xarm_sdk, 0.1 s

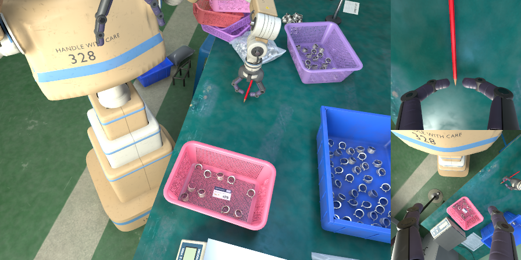R 279 50 467, 0 0 -100, 0 100 0, 126, tips 0 -74 146, 0 74 147. L 261 458 24, 0 0 -100, 77 63 0, 21, tips 0 20 130, 0 -19 130. Camera 830 -100 837, -52 29 -81, 50 87 0
right.set_servo_cartesian([279.1, 50.5, 467.2, -179.9, -0.1, -180.0])
right.set_gripper_position(850)
right.move_thumb(0.0, -74.4, 146.1)
right.move_index(0.0, 73.6, 146.7)
left.set_servo_cartesian([261.1, 458.4, 24.2, -179.9, 0.1, 129.3])
left.set_gripper_position(145)
left.move_thumb(0.0, 19.5, 130.0)
left.move_index(0.0, -18.5, 130.5)

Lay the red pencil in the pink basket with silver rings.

right.set_servo_cartesian([279.4, 50.5, 467.2, -179.9, -0.1, -180.0])
left.set_servo_cartesian([261.1, 457.3, 18.8, -179.9, 0.2, 129.2])
left.set_gripper_position(146)
left.move_thumb(0.0, 19.9, 130.4)
left.move_index(0.0, -18.5, 130.4)
